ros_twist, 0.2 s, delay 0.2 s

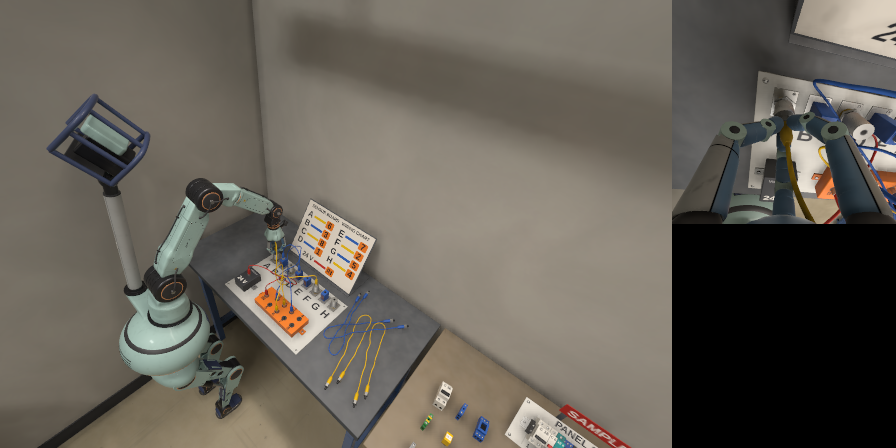R 472 -30 72, -1 -3 -100, -31 -95 4, 6, tips 0 -9 144, 11 6 145, -11 6 145. Base. Camera -207 -948 1191, 60 48 -64, 67 -74 7

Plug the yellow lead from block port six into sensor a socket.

twist: {linear: {x: -0.001, y: 0.000, z: 0.011}, angular: {x: 0.00, y: 0.00, z: 0.00}}
gripper: {position: 0.000}
thumb: {thumb_x: 0.000, thumb_y: -0.102, thumb_z: 0.084}
index: {index_x: 0.129, index_y: 0.073, index_z: 0.140}
middle: {middle_x: -0.127, middle_y: 0.075, middle_z: 0.141}
cmd_vel: {linear: {x: 0.000, y: 0.000}, angular: {z: 0.00}}
